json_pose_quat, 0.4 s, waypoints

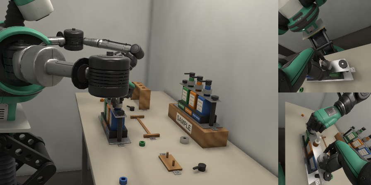R 413 -84 948, -6 10 -99, 83 55 0, 19, tips 15 24 124, 15 71 125, 6 45 63, -10 42 56, -22 42 51. L 449 64 947, -2 12 -99, 100 9 -1, 19, tips 15 -24 124, 15 -71 126, 7 -45 63, -10 -42 56, -22 -41 51. Base. Camera -45 -1045 1293, 48 83 -27, 87 -49 6
{"right": {"position": [0.413, -0.084, 0.948], "rotation": [0.052, -0.472, -0.879, -0.031], "gripper": 0.019, "thumb": [0.015, 0.024, 0.124], "index": [0.015, 0.071, 0.125], "middle": [0.006, 0.045, 0.063], "ring": [-0.010, 0.042, 0.056], "little": [-0.022, 0.042, 0.051]}, "left": {"position": [0.449, 0.064, 0.947], "rotation": [0.047, -0.674, -0.736, -0.039], "gripper": 0.019, "thumb": [0.015, -0.024, 0.124], "index": [0.015, -0.071, 0.126], "middle": [0.007, -0.045, 0.063], "ring": [-0.010, -0.042, 0.056], "little": [-0.022, -0.041, 0.051]}, "base": [0.000, 0.000, 0.000]}

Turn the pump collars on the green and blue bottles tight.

{"right": {"position": [0.414, -0.086, 0.947], "rotation": [0.047, -0.589, -0.806, -0.038], "gripper": 0.004, "thumb": [0.017, 0.038, 0.121], "index": [0.017, 0.056, 0.122], "little": [-0.021, 0.041, 0.051]}, "left": {"position": [0.450, 0.065, 0.948], "rotation": [0.041, -0.769, -0.636, -0.046], "gripper": 0.004, "thumb": [0.016, -0.037, 0.121], "index": [0.017, -0.057, 0.122], "middle": [0.007, -0.044, 0.063], "ring": [-0.010, -0.043, 0.056], "little": [-0.021, -0.041, 0.051]}}
